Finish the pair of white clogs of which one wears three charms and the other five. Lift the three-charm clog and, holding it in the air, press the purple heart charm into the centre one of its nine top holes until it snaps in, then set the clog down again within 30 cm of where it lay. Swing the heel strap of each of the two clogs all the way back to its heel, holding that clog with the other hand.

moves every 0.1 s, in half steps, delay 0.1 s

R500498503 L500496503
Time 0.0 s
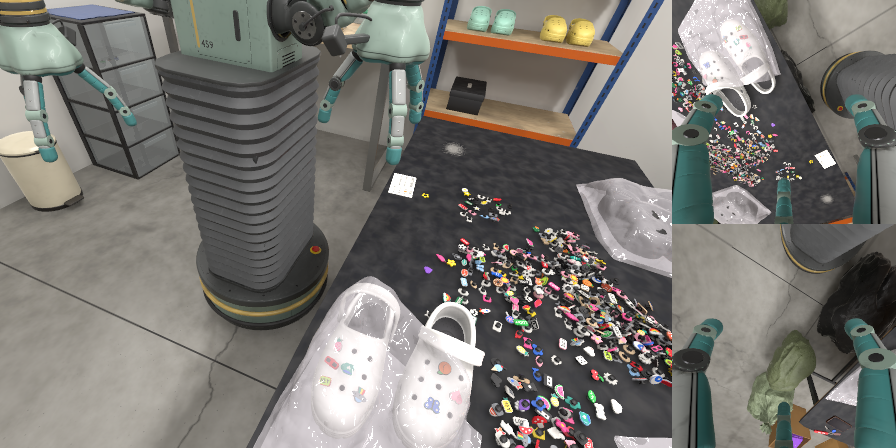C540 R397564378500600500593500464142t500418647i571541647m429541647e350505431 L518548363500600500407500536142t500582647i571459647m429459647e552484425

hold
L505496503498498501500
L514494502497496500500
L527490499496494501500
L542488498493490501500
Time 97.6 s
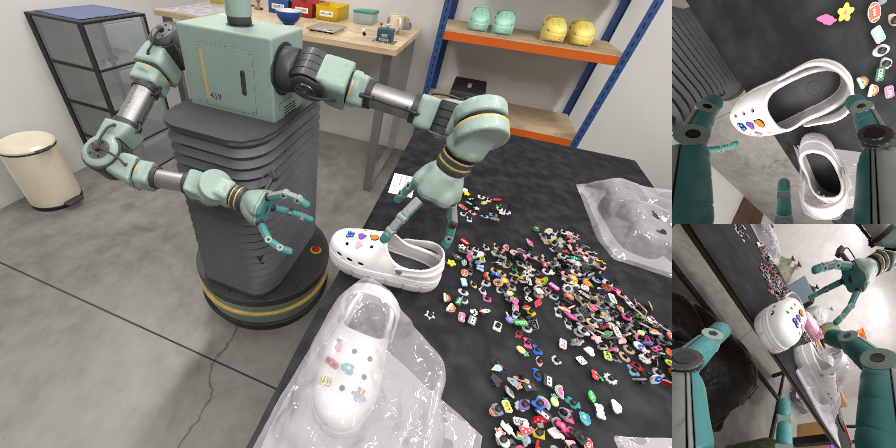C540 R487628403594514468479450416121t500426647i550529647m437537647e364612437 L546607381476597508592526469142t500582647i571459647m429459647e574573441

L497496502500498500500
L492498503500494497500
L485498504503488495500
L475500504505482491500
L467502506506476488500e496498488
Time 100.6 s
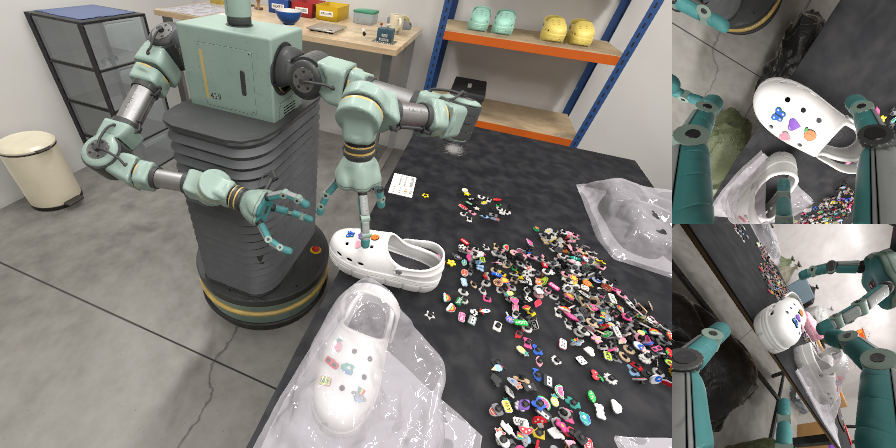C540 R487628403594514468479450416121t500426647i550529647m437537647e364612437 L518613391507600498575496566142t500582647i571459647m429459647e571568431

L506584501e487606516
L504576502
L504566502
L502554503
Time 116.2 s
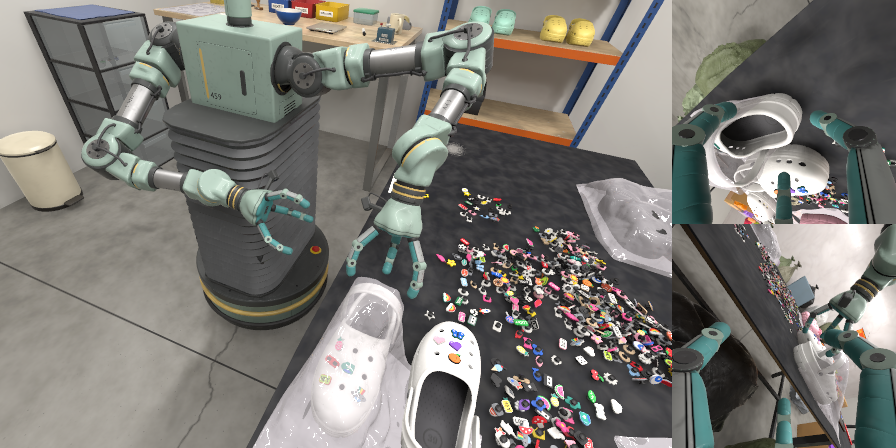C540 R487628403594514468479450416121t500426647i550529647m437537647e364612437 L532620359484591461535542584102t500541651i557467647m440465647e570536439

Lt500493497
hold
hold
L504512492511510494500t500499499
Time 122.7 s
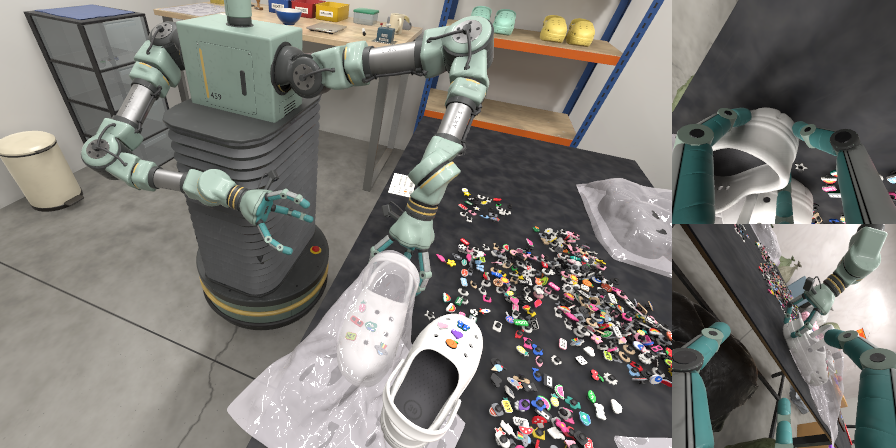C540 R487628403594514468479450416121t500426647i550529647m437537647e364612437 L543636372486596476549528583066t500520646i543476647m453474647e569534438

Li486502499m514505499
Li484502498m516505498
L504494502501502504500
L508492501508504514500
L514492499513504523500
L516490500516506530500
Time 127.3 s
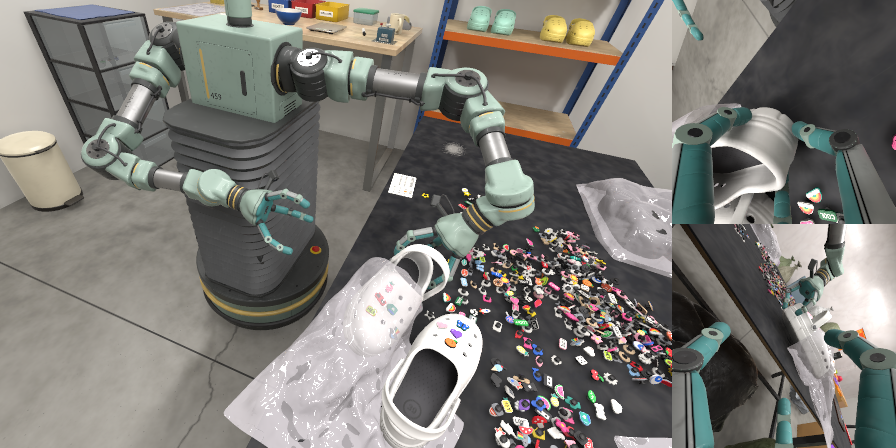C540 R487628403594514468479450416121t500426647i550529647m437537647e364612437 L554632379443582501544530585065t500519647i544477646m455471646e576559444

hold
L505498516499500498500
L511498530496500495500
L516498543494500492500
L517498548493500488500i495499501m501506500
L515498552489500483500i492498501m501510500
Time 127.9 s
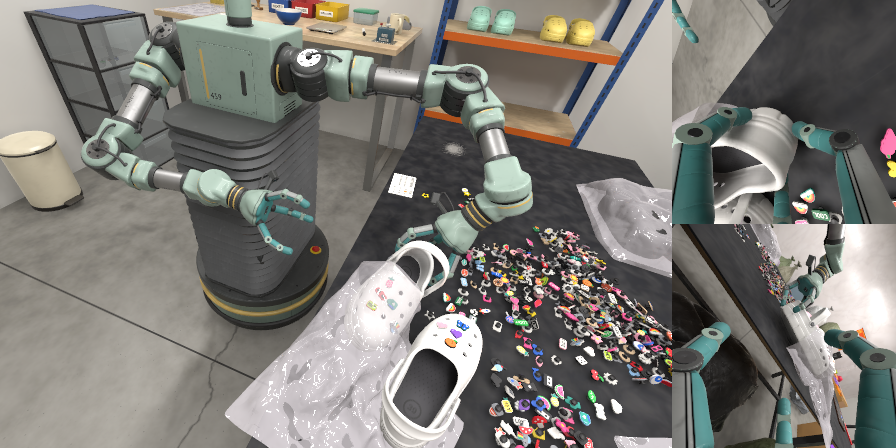C540 R487628403594514468479450416121t500426647i550529647m437537647e364612437 L555633382444583500544530584066t500519647i544478646m456470646e577557447

L514500550488500479500i488497502m503514500
L511502550486498476500i486497501m506512500
L510502548483498472500i488499500m510508500
L510502548482498471500i492501498m513500499
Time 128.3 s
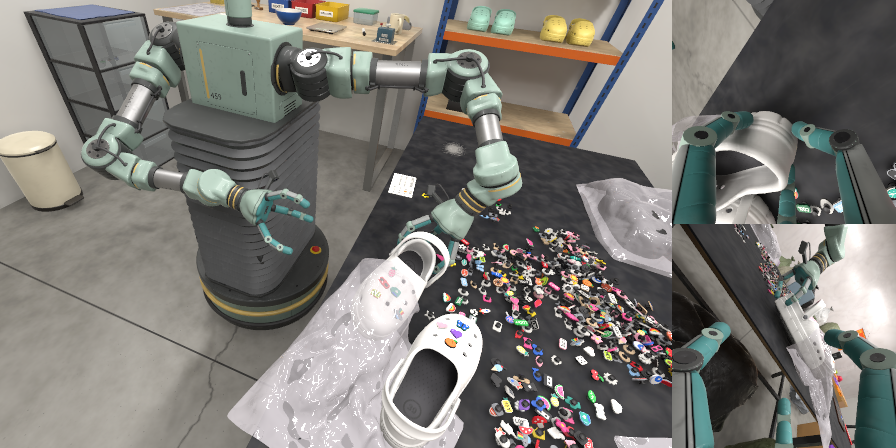C540 R487628403594514468479450416121t500426647i550529647m437537647e364612437 L558634391456589493548530582061t500519647i538474648m452482647e578550460

L509502547484500470500
L509502547484500470500
L506502543483500472500i502504499m502491500
L505500532488500481500i502507498m503486500
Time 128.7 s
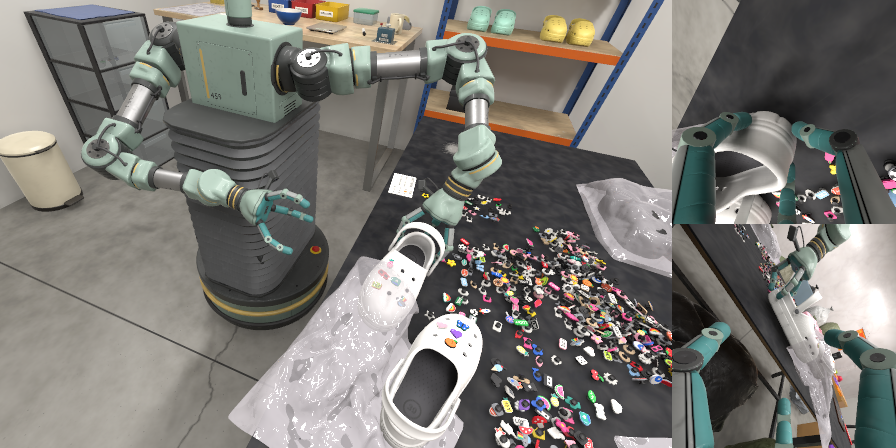C540 R487628403594514468479450416121t500426647i550529647m437537647e364612437 L560635397470594485552529580061t500519647i540473648m455481647e578545468

Li503509497m502484499
L499496506498500497500i501508497m503486499
Li500501499m501494499
Li498496501m499505500
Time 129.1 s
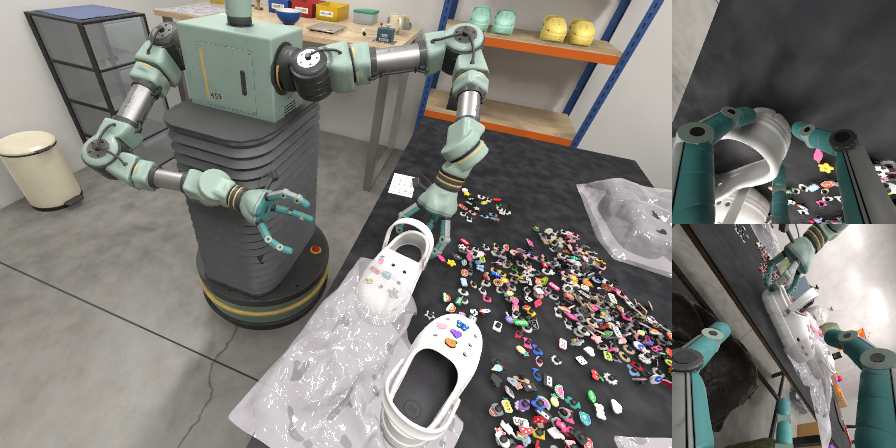C540 R487628403594514468479450416121t500426647i550529647m437537647e364612437 L561635401478595480555529579064t500519647i543482645m458466646e578542473

Li498494502m498515500
Li498493502m498516500
Li497491502m499508500
Li497491502m500500501
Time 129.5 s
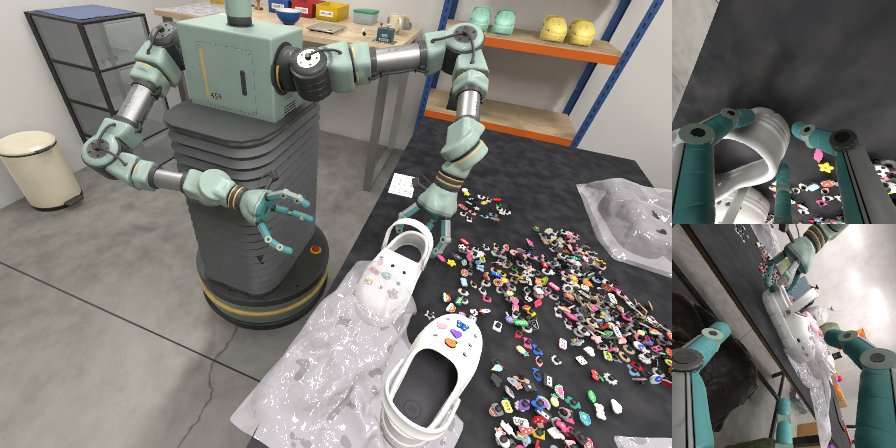C540 R487628403594514468479450416121t500426647i550529647m437537647e364612437 L561635401478596480555529579062t500519647i541478646m456476646e578542473

Li497493502
Li498498501m501497501
Li500504500
Li502510498
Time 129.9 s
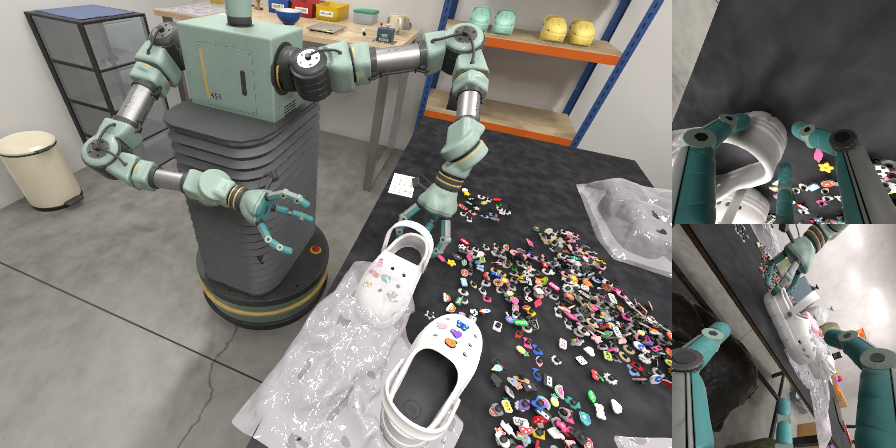C540 R487628403594514468479450416121t500426647i550529647m437537647e364612437 L561635401478596480555529579063t500519647i539470648m456476647e578542473

Li506511497
L500498503i502505498
Li500498500
hold
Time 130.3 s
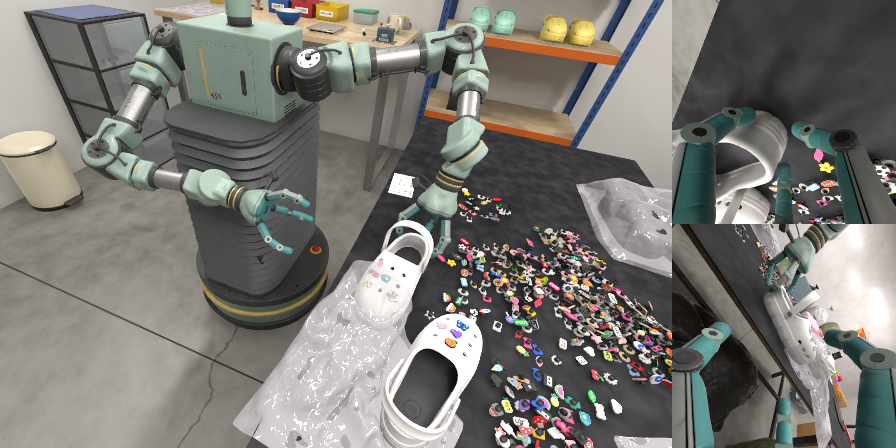C540 R487628403594514468479450416121t500426647i550529647m437537647e364612437 L561635401478595480555529579061t500519647i542481646m456475647e578542473

hold
Lt500516500i494502500m509505500
Lt500524500i501498500m502501500
Lt500530500i509494500m493496500
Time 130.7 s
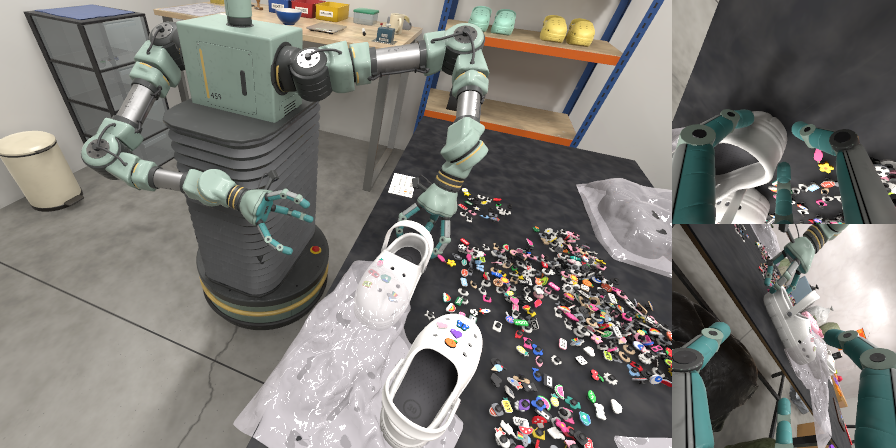C540 R487628403594514468479450416121t500426647i550529647m437537647e364612437 L561635401478596480555529579062t500521647i540477647m458475647e578542473

Lt500532500i518489500m483490500
Lt500532499i523487499m480488499
Lt500533499i523487500m476486499
Lt500521499
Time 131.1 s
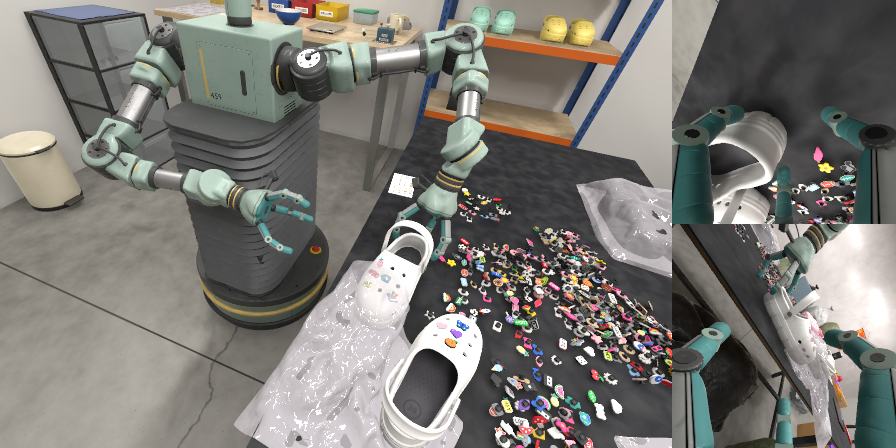C540 R487628403594514468479450416121t500426647i550529647m437537647e364612437 L561635401478596480555529579107t500561648i554469647m447469648e578542473

Li510495499
Lt500501500
Lt500501500i501499500
hold
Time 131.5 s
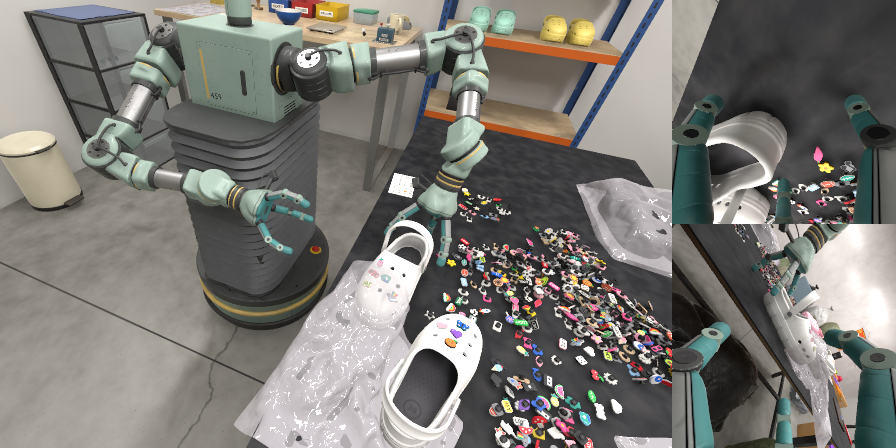C540 R487628403594514468479450416121t500426647i550529647m437537647e364612437 L561635401478596480555529579142t500581647i571460647m429459646e578542473

L496496498497500500500t500494500i493503500m506504500
L487492487494498499500t500489500i490506500m510506500
L479490476490496500500t500493502i492505503m508505503
L472488468487494500500t500501499i500500499m500500499
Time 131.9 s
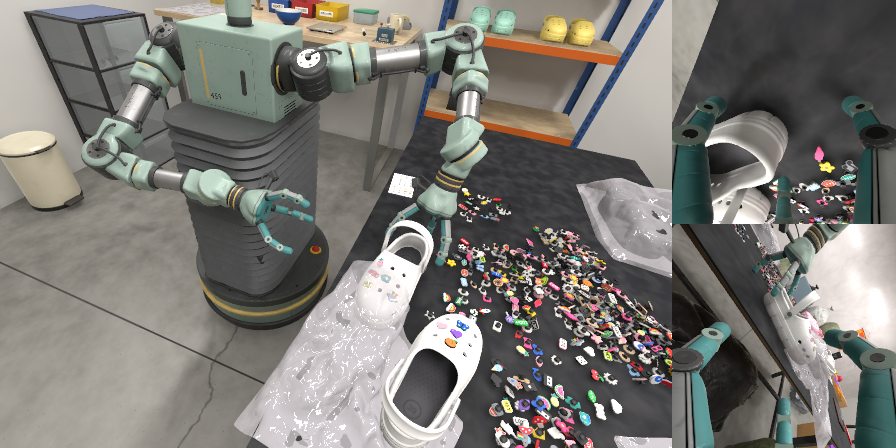C540 R487628403594514468479450416121t500426647i550529647m437537647e364612437 L561635400478595479554530578136t500576647i565462647m435462647e578542473

L471490467484494500500t500500499i499501499m501501499
L474490467487494500500i500500498
L476492470490496500500t500496499i498501499
L479496473t500489502i487507502m513507502
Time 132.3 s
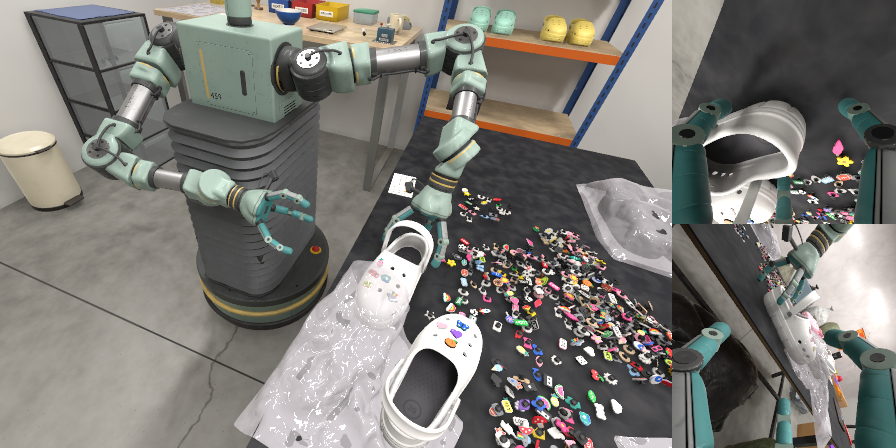C540 R487628403594514468479450416121t500426647i550529647m437537647e364612437 L557634394479594472552535578129t500574647i562464647m438464647e578542471

L484500480t500499500i499500500m500500501
L489500489t500501500m499499500
Lt500504499m494497499
hold
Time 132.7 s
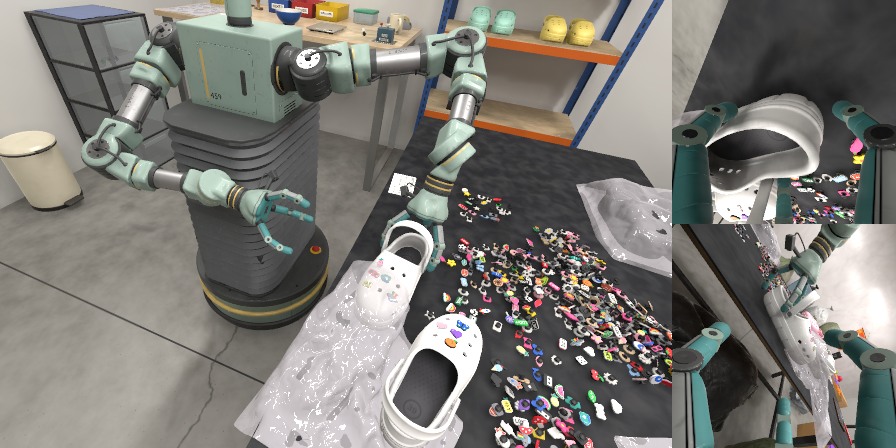C540 R487628403594514468479450416121t500426647i550529647m437537647e364612437 L554634390479593469551537578121t500570647i558466647m441466648e578543468

hold
Li501500500
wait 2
Lt500496500i498501500m502501500
Lt500494500i496502500m504502500
Lt500495500
Lt500497500i496503500m504502500
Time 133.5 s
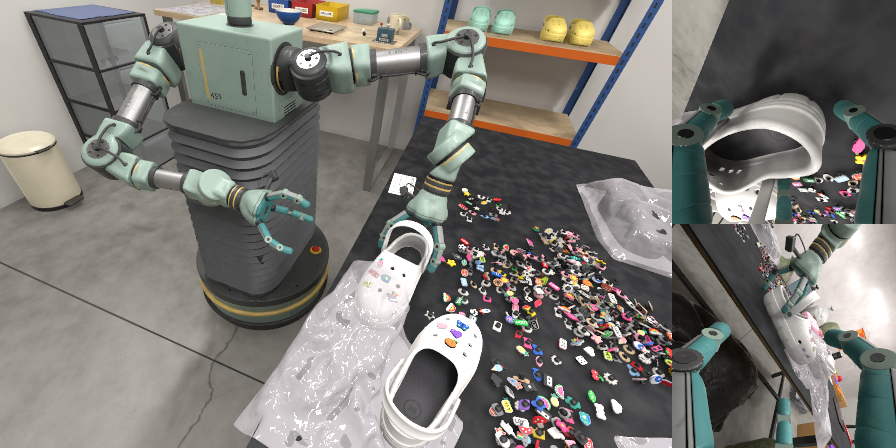C540 R487628403594514468479450416121t500426647i550529647m437537647e364612437 L554634390479593469551537578122t500568647i560465647m440466647e578543468

Li496503500m504502500
Lt500499500i496503500m504502500
Lt500498500i495502500m504502500
Lt500497500i495502500m504502500
Lt500497500i495502500m504502500
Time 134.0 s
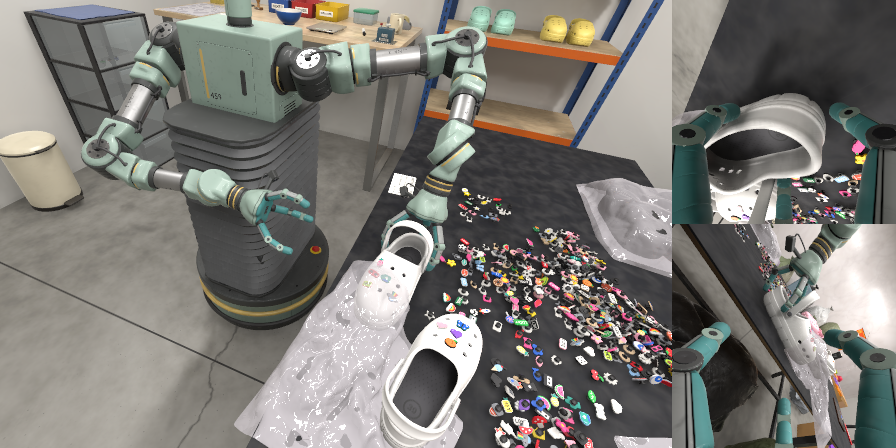C540 R487628403594514468479450416121t500426647i550529647m437537647e364612437 L554634390479593469551537578109t500564647i553469646m446469647e578543468

Lt500497500i495503500m504502500
Lt500497500i495503500m504502500
Lt500496500i500500501m499500500
Lt500496500i501500500m499500500
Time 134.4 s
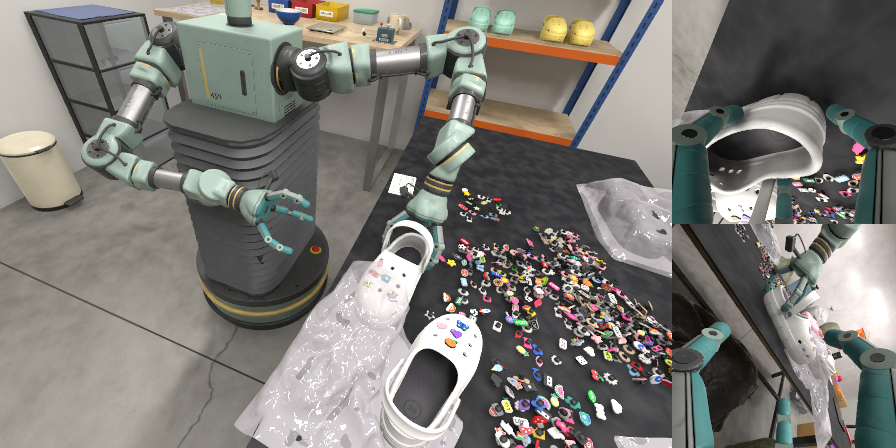C540 R487628403594514468479450416121t500426647i550529647m437537647e364612437 L554634390479593469551537578103t500560647i550471646m449470647e578543468

Lt500496500
Lt500497500
Lt500497500
hold
Lt500498500
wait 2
Lt500494500i487507500m512507500
Lt500481498i471516496m529516496
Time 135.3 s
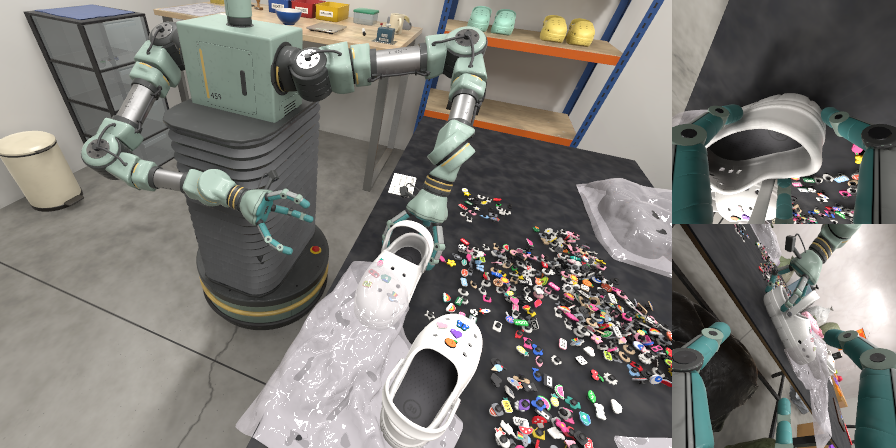C540 R487628403594514468479450416121t500426647i550529647m437537647e364612437 L554634390479593469551537578100t500554647i552471646m448470647e578543468

Lt500469494i458524489m542524489
Lt500469493i459523488m541522489
hold
Li459521488
Lt500471494
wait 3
L506490511497500500500
L514484524496500501500
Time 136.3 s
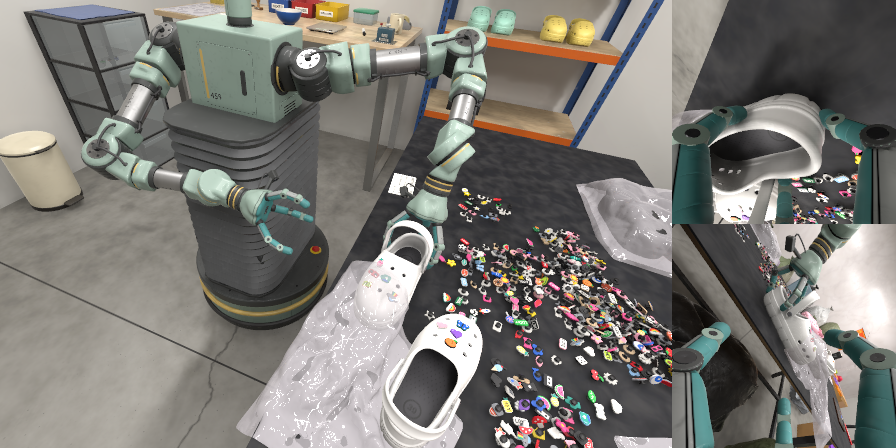C540 R487628403594514468479450416121t500426647i550529647m437537647e364612437 L554634390479593469551537578092t500551646i548474647m451473647e578543468

L528482545e500496558
L537482563
L543486573
L545488577498500501500
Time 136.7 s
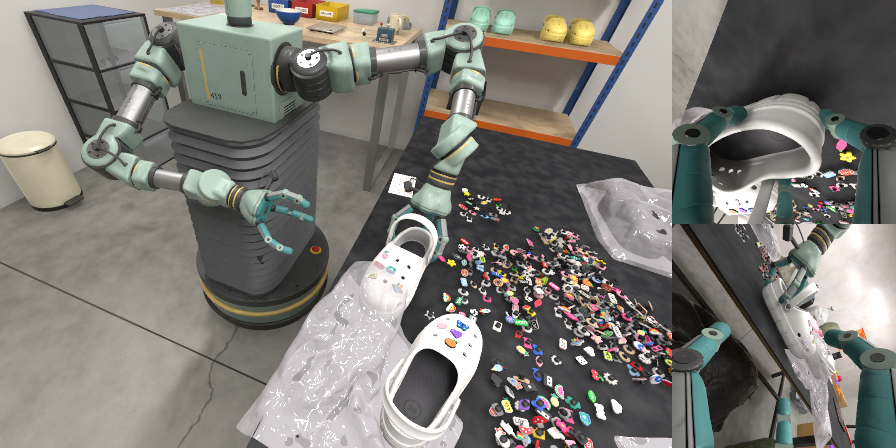C540 R487628403594514468479450416121t500426647i550529647m437537647e364612437 L557632396479592468551538577092t500551646i548474647m451473647e578541475

L547488572498506501500
L544486565498512501500
L532486541498526501500
L518486514498538501500
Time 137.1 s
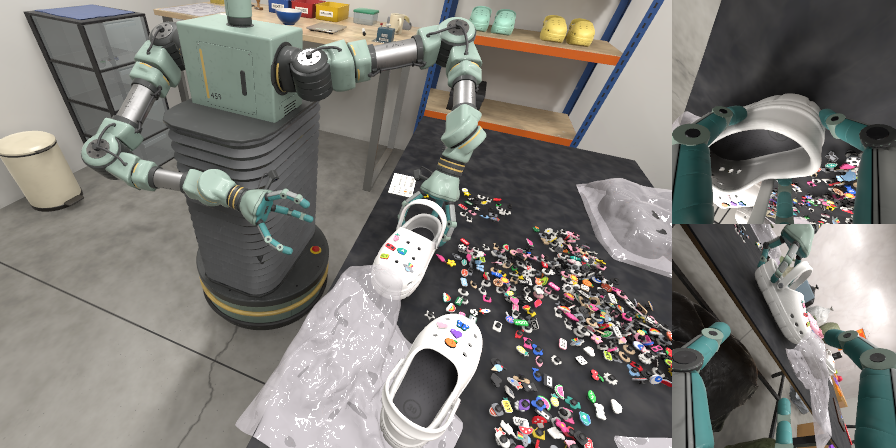C540 R487628403594514468479450416121t500426647i550529647m437537647e364612437 L565631407478592468553539576092t500551646i548473647m451473647e576541487

L508488491498546501500
L501488479498550501500
L499486476498550501500
L497486474498552501500m542520489
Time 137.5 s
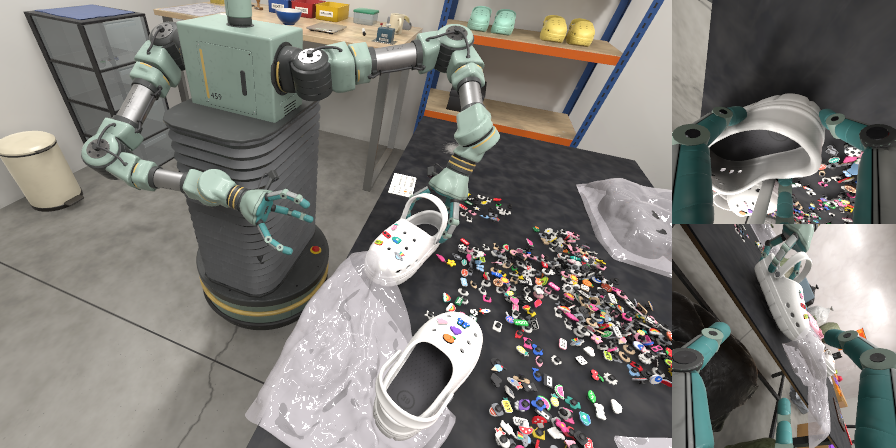C540 R487628403594514468479450416121t500426647i550529647m437537647e364612437 L567629408470592475571539559092t500551646i548473647m451474647e577546485

L496488472498550501500
L494488469498550501500
L493490465500550500500
L489492460500550500500
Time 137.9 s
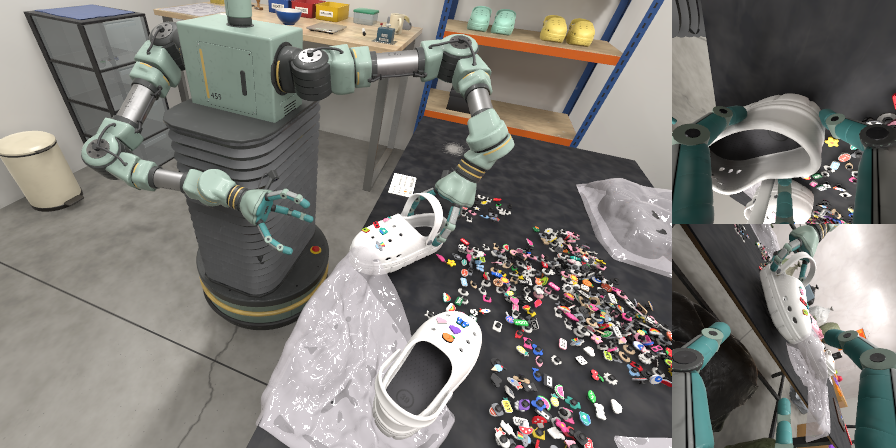C540 R487628403594514468479450416121t500426647i550529647m437537647e364612437 L567628403464592485585539536092t500551646i548474647m451473647e579549477

L488494456500550500500
L484494451498550501500
L482494448498550501500
L481496444500550500500
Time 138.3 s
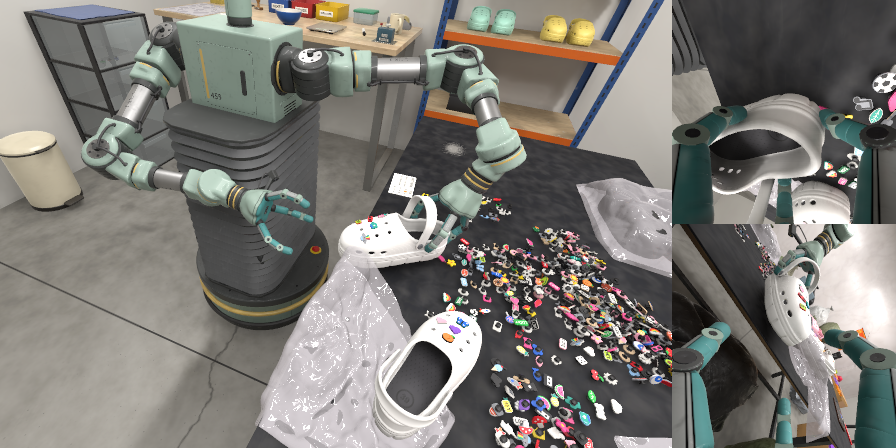C540 R487628403594514468479450416121t500426647i550529647m437537647e364612437 L565627397462592495591539514092t500551646i548474647m451473647e579552467

L480496442500550500500
L479498441499550498500
L477504442497548500500
L477512445499544498500
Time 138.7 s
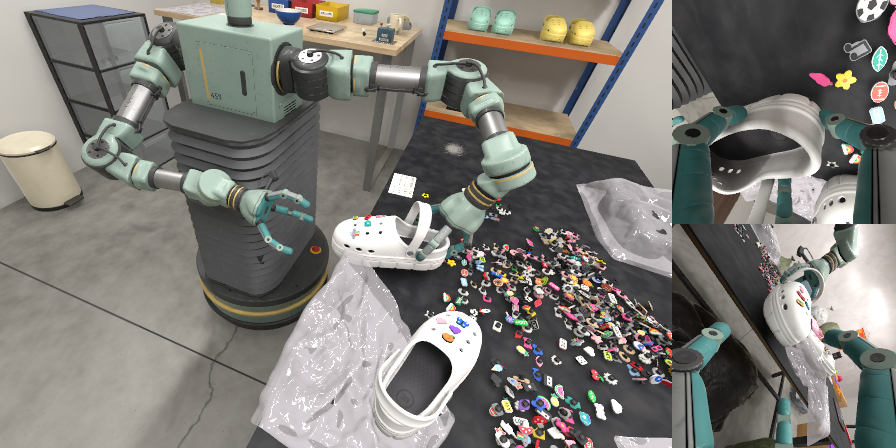C540 R487628403594514468479450416121t500426647i550529647m437537647e364612437 L562627386462592507591538484092t500551646i548474647m451473647e577557449

L483522460499530498500
L489528476
L495528491
L497524500
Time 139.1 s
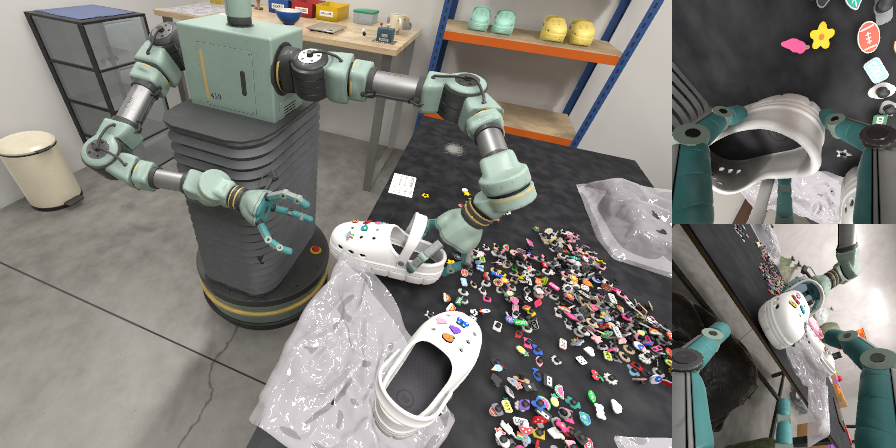C540 R487628403594514468479450416121t500426647i550529647m437537647e364612437 L559632379465593513587537469092t500551646i548474647m451473647e575561441

hold
hold
hold
hold
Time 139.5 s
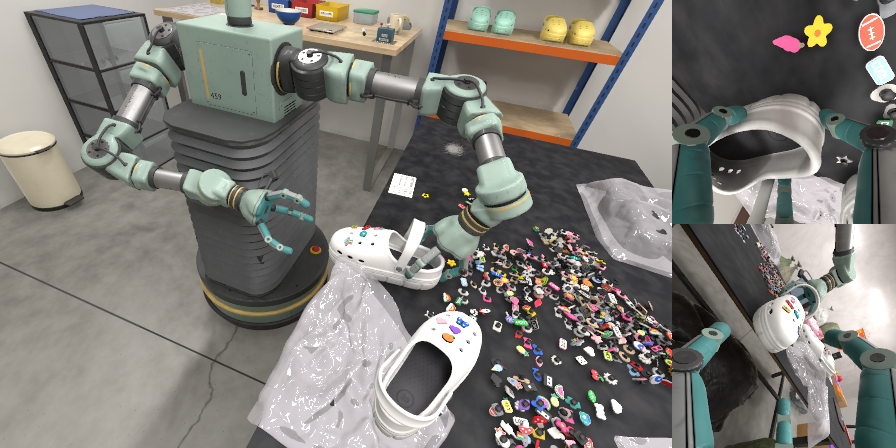C540 R487628403594514468479450416121t500426647i550529647m437537647e364612437 L559634379465593512587537469092t500551646i548474646m451473647e574561440

hold
Lt500472494i459520488
R518500496 L500502503500500500500t500486499i478511498m522511498
R552506485 Lt500501500i500500501m500500501
R583510476 Lt500502500i501500500m499499500
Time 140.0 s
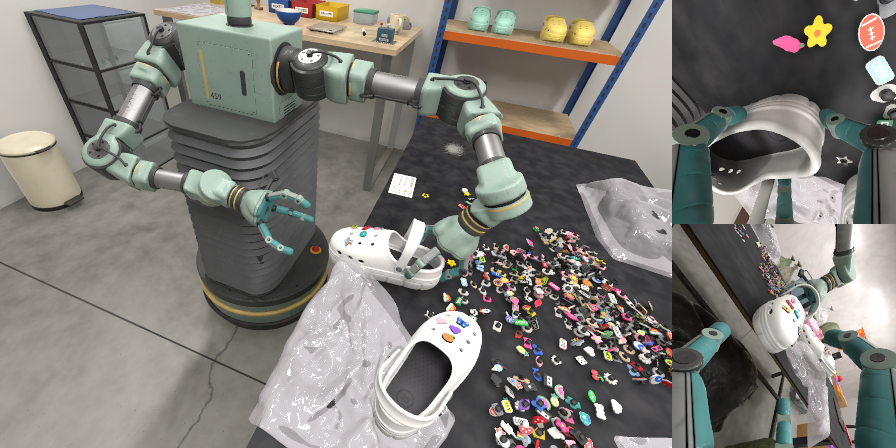C540 R488628402594514468479450416121t500426647i550529647m437537647e364612437 L559634379465593513587537469093t500551646i549473647m451472647e574561440

R596512470 Lt500503500i502499500m498499500
R593510472 L498500504t500503500i502499500m498499500
R580508475 Lt500510500i506496500m494496500
R564506480 Lt500516500i512492500m488492500
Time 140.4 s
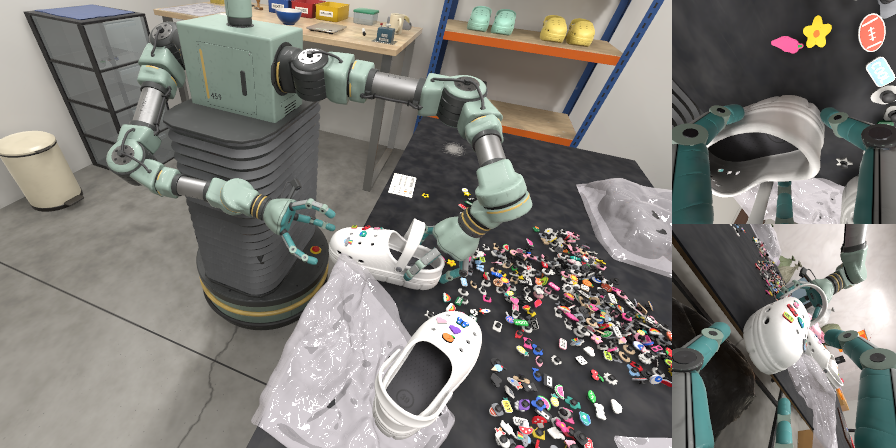C540 R504630397594514468479450416121t500426647i550529647m437537647e379613435 L559635379465593513587537469099t500554646i551472647m448471647e574561440

R552504485 Li508494500m491494500
R541504488 L498496501t500508500m496497499
R534502491 Lt500502500m501500499
R523500494
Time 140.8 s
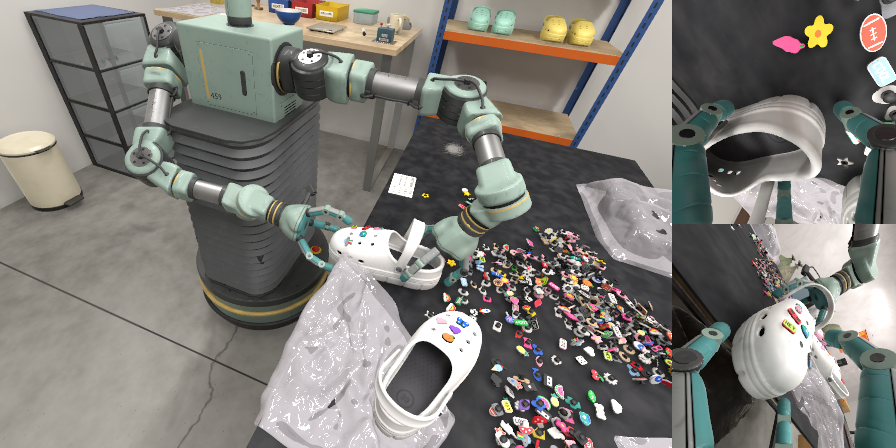C540 R512632395594514468479450416121t500426647i550529647m437537647e390613435 L559635379465593513587537469124t500569646i560465647m439465647e574561440

hold
R503498500
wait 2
Rt500505501i494496500m506496501
hold
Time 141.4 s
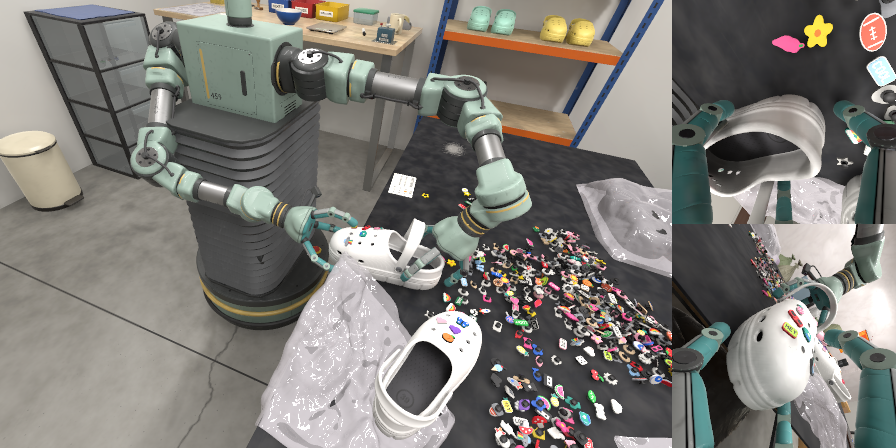C540 R515632394594514468479450416121t500426647i550529647m437537647e393613435 L559635379465593513587537469123t500569646i560465647m440465646e574561440

Ri494496500m506497501
Rt500503501i494497500m505497501
Rt500503500i494497500
Ri495497500m503498500
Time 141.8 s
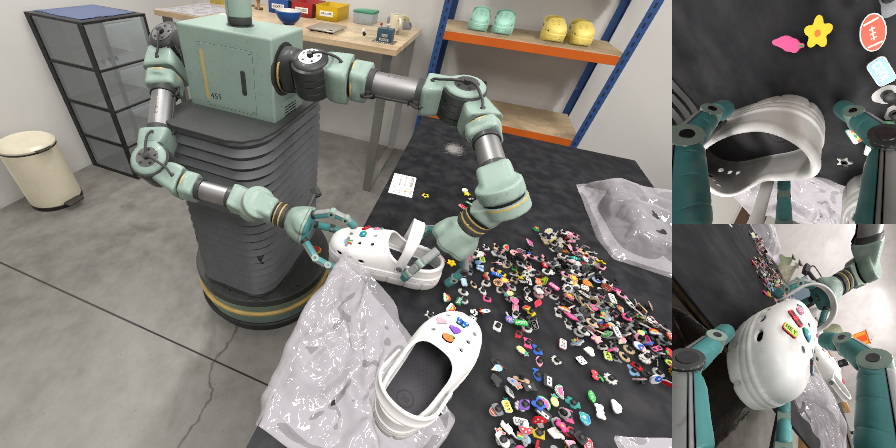C540 R515632394594514468479450416108t500431648i544525647m443533648e393613435 L559635379465593513587537469123t500569646i560465647m440465646e574561440

Ri495497500m502499500
Rt500502500i495497500m502499500
Rt500503500m502499500
Rt500503500i496498500
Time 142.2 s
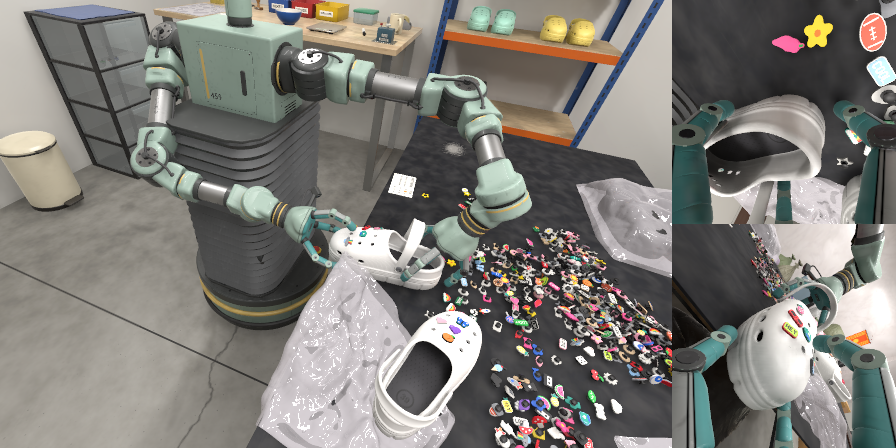C540 R515632394594514468479450416099t500434648i538522647m446531648e393613435 L559635379465593513587537469123t500569646i560465647m440465646e574561440

Rt500503499i496498500
Rt500503499i496498500m502499499
Rt500504499i496498500
Rt500505499i496498500
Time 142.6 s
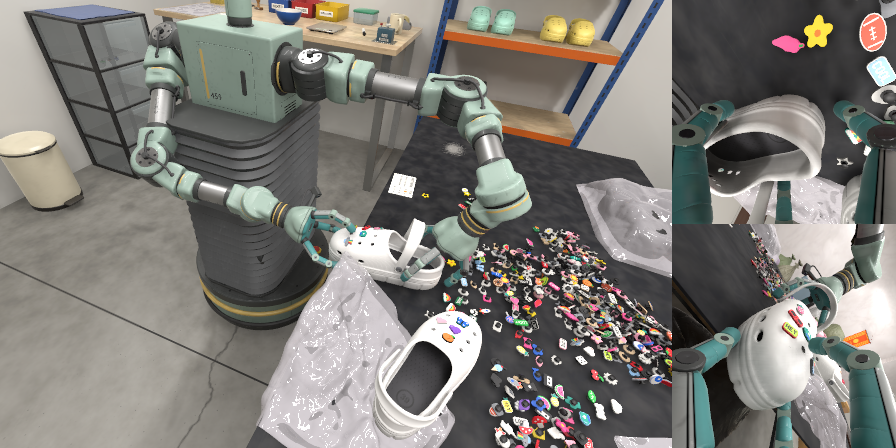C540 R515632394594514468479450416090t500438647i533519647m448530648e393613435 L559635379465593513587537469123t500569646i560465647m440465646e574561440

Rt500506500i496498500m502499500
Rt500508500i496498500m503498500
Rt500510500i496498500m504497500
Rt500510500i497498500m504496500
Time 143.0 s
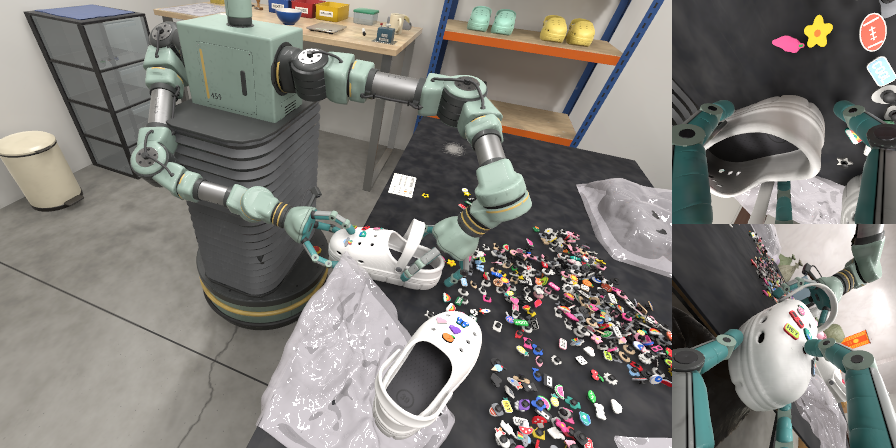C540 R515632394594514468479450416085t500442647i529517647m449531647e393613435 L559635379465593513587537469123t500569646i560465647m440465646e574561440

Rt500510500i497498500m505494501
Ri496496499m504493500 L501492502t500496500i498501499m504502500
Rt500507500i496495499m504492500 L510466497t500494500i497502499m505503500
L521432494t500495500i496502499m505503500
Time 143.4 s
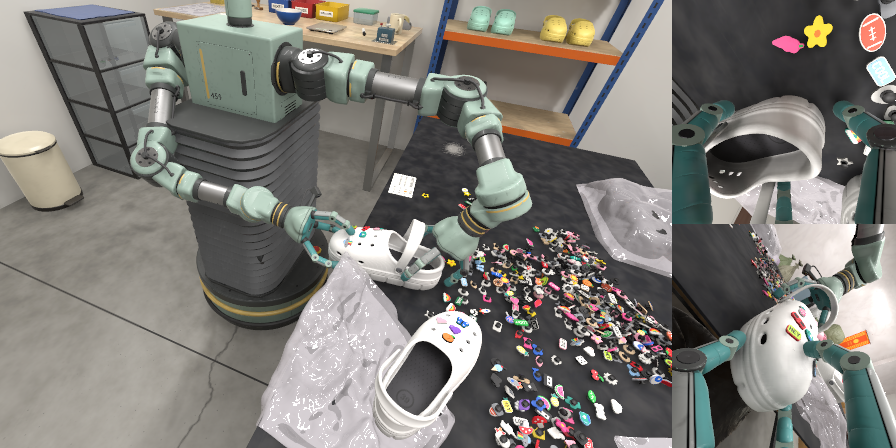C540 R515632394594514468479450416083t500444647i527517647m448531647e393613435 L560634379465593513587537469117t500566646i558466646m443467646e574561440

L524400491500494497500i495503500m505503500
L519382495502488496500t500499500i495503500m505503500
L506370501501478492500t500499500i494503500m505503500
L492364506501470489500t500498500i495503500m505503500
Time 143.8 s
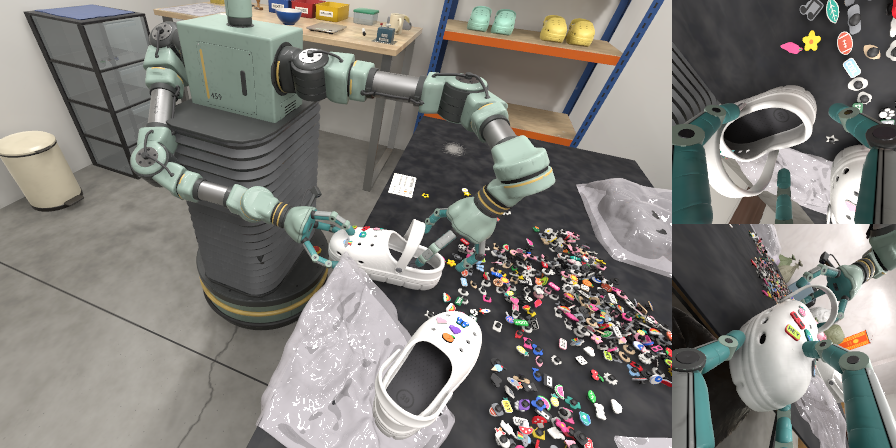C540 R515632394594514468479450416082t500444647i527516647m448530647e393613435 L563619378466593512589536473108t500563646i554469646m447470646e575560441

L482362509502464486500t500497500i495503500m505503500e503490508
L477364510503462485500t500496500i495503500m505503500
L481388508503466488500t500496500i495503500m505503500
L485416507503472490500t500496500i495503500m505503500
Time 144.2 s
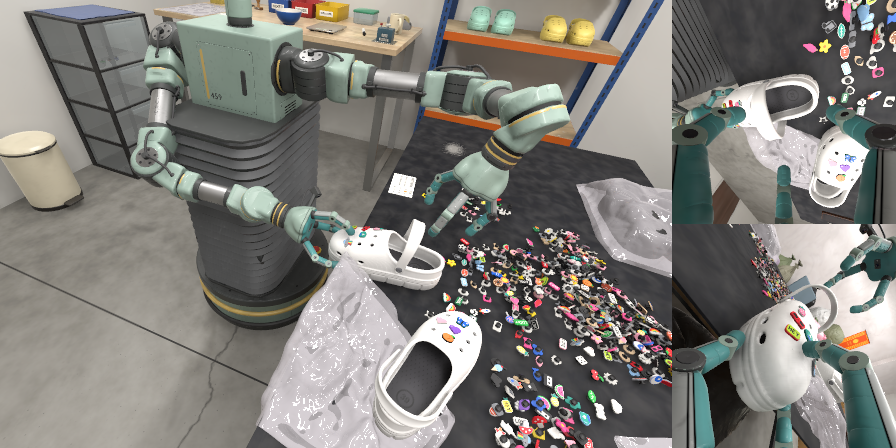C540 R515632394594514468479450416082t500444647i527516647m448530647e393613435 L561597378471596506595529491097t500560646i548473646m453473646e576557444

L488440507502478493500t500496500i495503500m505503500
L488448507502482493500t500496500i495503500m505503500e495482494
L488450507502482493500t500496500i495503500m504503500e496464501
L483446508503474490500t500496500i495503500m504503500e495450504
